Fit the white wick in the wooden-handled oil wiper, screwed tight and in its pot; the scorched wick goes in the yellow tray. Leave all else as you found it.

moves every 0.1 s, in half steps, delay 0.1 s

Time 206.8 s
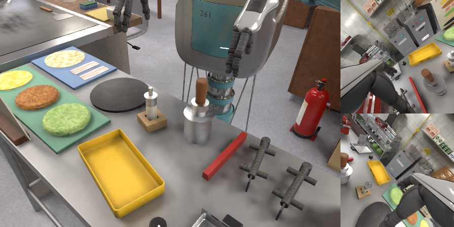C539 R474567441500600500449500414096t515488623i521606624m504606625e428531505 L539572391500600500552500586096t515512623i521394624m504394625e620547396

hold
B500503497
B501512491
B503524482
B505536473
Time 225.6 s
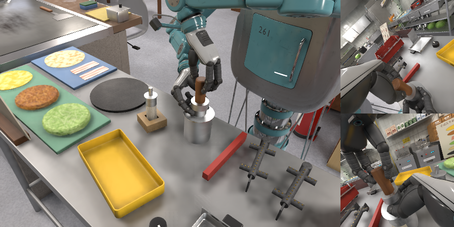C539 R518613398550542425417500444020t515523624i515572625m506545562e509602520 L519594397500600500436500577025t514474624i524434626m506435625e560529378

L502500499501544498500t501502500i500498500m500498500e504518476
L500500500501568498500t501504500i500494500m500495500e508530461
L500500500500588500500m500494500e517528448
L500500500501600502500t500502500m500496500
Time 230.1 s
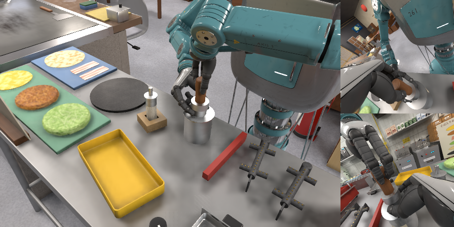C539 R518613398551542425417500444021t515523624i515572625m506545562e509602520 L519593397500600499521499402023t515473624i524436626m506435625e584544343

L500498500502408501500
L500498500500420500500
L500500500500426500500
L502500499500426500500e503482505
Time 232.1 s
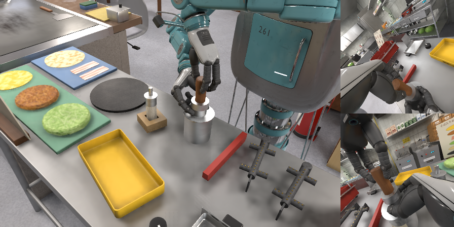C539 R518613398551542425417500444021t515523624i515572625m506545562e509602520 L519593397500600500445500584023t514474624i524436626m506435625e560533376

L500500500500498500500t500501500i499499500m500499500
L498500501500524500500t500502500i499498500m500498500e504496493
L499500498502552499500t500502500i500498500m500498500e507524465
L500500500502574499500t500506500i500492499m500494500e513530453
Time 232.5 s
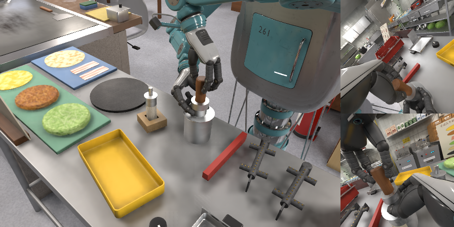C539 R518613398551542425417500444021t515523624i515572625m506545562e509602520 L519593397500600499441501581028t514476624i524433626m506433626e560527379

L500500500501592502500t501503500i500493499e521516447
L500498500501604502500i500496500m500497500
L500500500500608500500t501499500e540468446
L500500500500608500500i500501500
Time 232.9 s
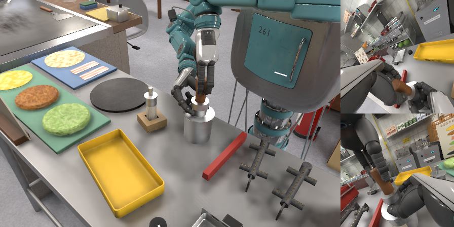C539 R518613398550542425417500444021t515523624i515572625m506545562e509602520 L519593397500600501501499600037t514480624i524427625m506427626e564530368

L500500500500610500500m501500500
L502500499500610500500
L502500499500608500500
L500500500500608500500
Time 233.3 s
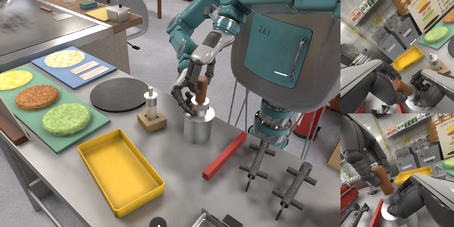C539 R518613398551542425417500444021t515522624i515572625m506545562e509602520 L519593397500600500573500568036t515479624i524428625m507428626e576526354

L499502498502608499500
L499500498502606499500e566512452
L499500498502596499500
L498500499502584499500
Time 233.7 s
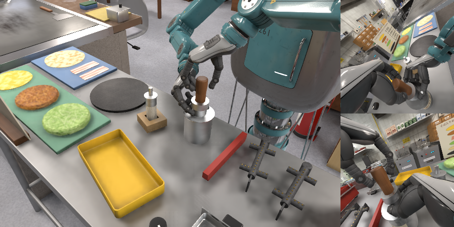C539 R518613398550542425417500444021t515522624i515572625m506545562e509602520 L519593397501600499600499495036t515479624i524428625m507428626e590529341

L498500499502578499500
L498498499502578499500
L498500499500580500500e490568494
L498500499500588500500e472590505
